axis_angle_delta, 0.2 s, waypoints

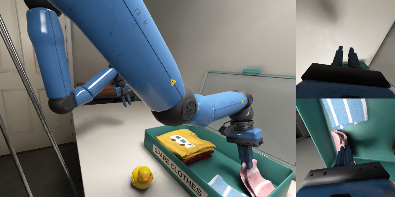R 647 -244 862, 3 -29 -96, -5 95 -29, 3. L 443 347 940, 34 0 -94, 94 0 34, 20. Base. Camera 124 -422 1169, 51 83 -22, 86 -51 6

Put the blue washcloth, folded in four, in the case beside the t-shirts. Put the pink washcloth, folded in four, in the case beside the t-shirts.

right position: 0.0 2.3 -2.6; rotation: -0.70 0.11 0.71 1.4; gripper: 0.5
left position: 0.0 0.0 0.0; rotation: 0.15 0.99 -0.04 0.9
base: 0.0 0.0 0.0
